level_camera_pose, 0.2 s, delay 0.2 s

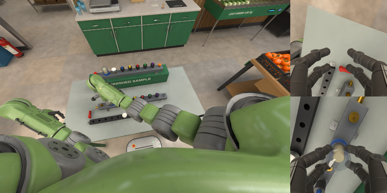R -286 713 338, 0 100 0, -59 0 80, 25, tips 20 -20 146, 18 21 146, -18 21 146, -18 -21 146. L -573 661 157, 0 100 0, -46 0 89, 33, tips 18 24 147, 18 -25 147, -18 -24 147, -18 24 147. Base. Head -10 62. Camera 1632, 0 88 47, 100 0 0
R429678334500600500441500580025t500500500i500500500m500500500r500500500 L357665289500600500454500589033t500500500i500500500m500500500r500500500 B500500500 E500500

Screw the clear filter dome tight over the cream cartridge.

R428678334499600500452500588030t500497500i500503500m500503500r500497500
